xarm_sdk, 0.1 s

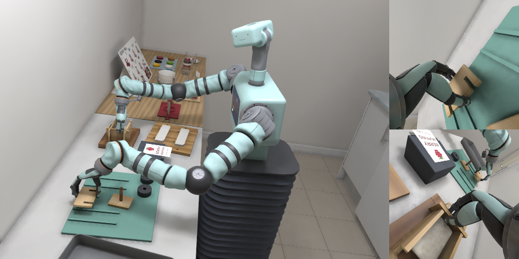R 583 -49 945, 6 -10 -99, -2 99 -10, 8, tips 14 28 106, 18 49 105, 3 47 103. L 633 359 910, 3 23 -97, -100 4 -2, 55, tips 15 -3 104, 18 -70 106, 3 -70 106. Base. Camera 376 1251 1710, -8 -87 -48, -99 2 13
right.set_servo_cartesian([583.5, -49.1, 945.1, -174.1, 3.5, -178.2])
right.set_gripper_position(81)
right.move_thumb(13.7, 27.6, 105.6)
right.move_index(17.9, 48.6, 104.9)
right.move_middle(3.1, 47.1, 103.3)
left.set_servo_cartesian([632.9, 359.0, 909.8, -178.8, 13.6, -91.8])
left.set_gripper_position(576)
left.move_thumb(15.4, -3.1, 104.5)
left.move_index(18.1, -70.5, 105.7)
left.move_middle(3.2, -70.1, 105.8)
base.move(0.0, 0.0, 0.0)

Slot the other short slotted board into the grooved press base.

right.set_servo_cartesian([583.6, -49.4, 960.7, -174.2, 2.0, -181.0])
right.set_gripper_position(250)
right.move_thumb(13.2, 19.1, 104.6)
right.move_index(17.9, 58.1, 104.9)
right.move_middle(3.1, 56.1, 104.4)
left.set_servo_cartesian([630.7, 351.2, 935.5, -176.6, 14.0, -94.3])
left.set_gripper_position(419)
left.move_thumb(14.9, -23.4, 102.8)
left.move_index(17.9, -58.7, 104.8)
left.move_middle(2.7, -60.5, 104.1)
